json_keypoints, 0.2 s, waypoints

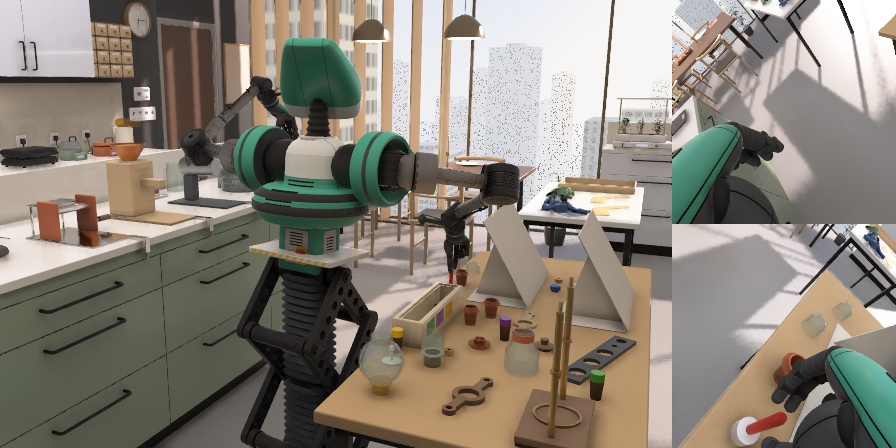R 496 -177 876, -1 0 -100, 95 31 -1, 30, tips 15 24 124, 23 69 125, 6 69 125, -10 40 66, -22 39 60. L 415 456 1266, 0 0 -100, -100 0 0, 96, tips 15 12 123, 21 -106 124, 4 -106 125, -13 -107 122, -28 -104 102. Base. Camera -1386 -1087 1470, 79 58 -21, 59 -81 0
{"right": {"points": [497.1, -176.9, 995.6, 471.8, -185.1, 876.0, 519.2, -169.6, 875.3], "thumb": [14.6, 24.2, 124.4], "index": [23.2, 68.9, 125.5], "middle": [5.9, 69.1, 125.3], "ring": [-9.6, 40.3, 66.2], "little": [-21.5, 39.0, 60.0]}, "left": {"points": [415.0, 456.1, 1386.3, 357.4, 456.2, 1266.1, 473.4, 456.1, 1266.5], "thumb": [15.0, 12.0, 123.1], "index": [21.1, -105.6, 124.2], "middle": [4.0, -106.2, 125.3], "ring": [-12.6, -106.9, 121.5], "little": [-28.1, -104.4, 102.2]}, "base": [0.0, 0.0, 0.000]}

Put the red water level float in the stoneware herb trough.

{"right": {"points": [496.9, -177.0, 995.3, 472.4, -185.0, 875.6, 518.8, -169.9, 875.0], "thumb": [14.6, 27.0, 124.4], "index": [23.2, 66.5, 125.5], "middle": [5.9, 66.7, 125.3], "ring": [-9.6, 40.4, 65.5], "little": [-21.4, 39.0, 59.3]}, "left": {"points": [414.9, 456.3, 1386.2, 357.3, 456.3, 1266.0, 473.3, 456.2, 1266.4]}}
